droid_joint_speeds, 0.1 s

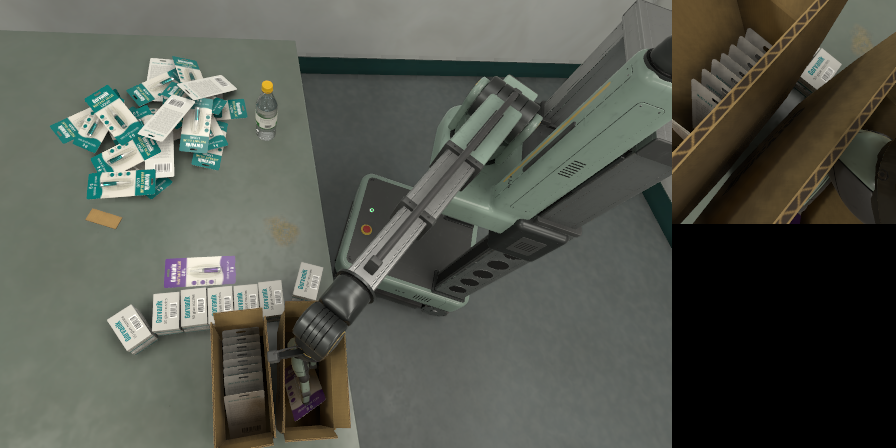R joints -66 92 166 166 5 -85 128, 330 742 835, -31 64 -70, 35 -61 -71, 50, tips 17 2 125, 15 90 126, 6 44 67, -10 42 60. Torso joints 520. Camera 398 817 1731, -4 -45 -89, -95 -27 18

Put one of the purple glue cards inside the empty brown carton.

[0.00, 0.00, 0.000, 0.000, 0.00, 0.00, 0.00, 0.64, 0.000, 0.000, 0.000, 0.000, 0.000, 0.000, 0.000, 0.000, 0.000, 0.000, 0.000, 0.000, 0.000]
